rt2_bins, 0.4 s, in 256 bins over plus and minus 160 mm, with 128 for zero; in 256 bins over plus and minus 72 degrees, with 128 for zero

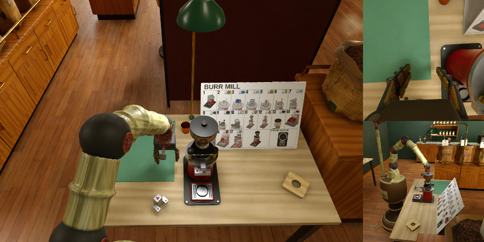R 183 -534 103, 5 -9 -99, -85 -53 1, 76. Base. Camera -226 -37 1084, 36 -56 -75, -85 -53 -1

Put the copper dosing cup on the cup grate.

0 160 62 127 131 130 128 109 128 128 128
